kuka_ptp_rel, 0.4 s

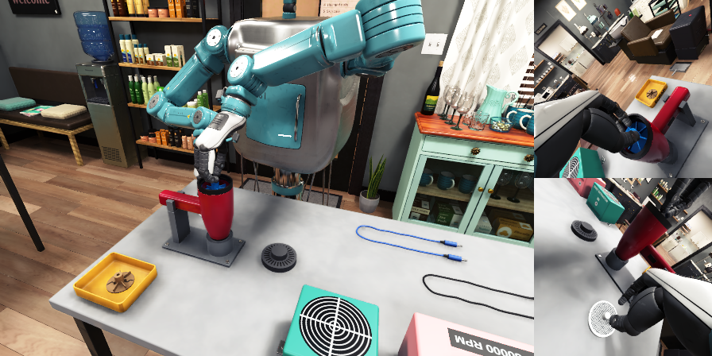R joints 35 41 -71 132 13 -76 53, 342 -90 61, 0 0 -100, 89 46 0, 12, tips 15 28 124, 15 66 125, 6 44 74. L joints 112 21 -114 118 57 -71 103, 453 40 217, 0 0 -100, -100 8 0, 10, tips 24 -33 124, 23 -61 125, 5 -55 122. Torso joints 362. Base. Camera 873 420 518, -75 -44 -48, -51 86 1

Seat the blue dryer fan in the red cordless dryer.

L: PTP_REL {A1 0.03, A2 0.02, A3 0.05, A4 0.06, A5 0.04, A6 -0.05, A7 0.01}
L: GRIP(14.7)
L: SET_thumb({thumb_x -7.4, thumb_y -0.3, thumb_z 0.5})
L: SET_index({index_x 0.6, index_y -1.1, index_z 1.1})
L: SET_middle({middle_x 1.7, middle_y -4.5, middle_z 2.3})
